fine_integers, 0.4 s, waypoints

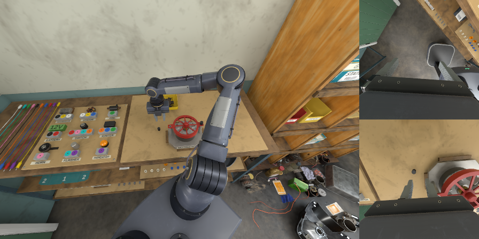R 448 -289 141, 0 0 -100, -61 -79 0, 32. L 326 440 326, 0 0 -100, 0 -100 0, 110. Base. Head -43 52. Camera 27 -51 739, 45 -42 -79, -68 -73 0
44775,-28859,14123,29712,-10086,32,3247,32569,44048,32623,31407,6,-26,11000,0,0,0,-7453,9090

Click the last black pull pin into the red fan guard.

46486,-27407,8677,29743,-10079,104,3247,32590,44025,32656,31405,5,-15,11000,8,-12,1,-7450,9091
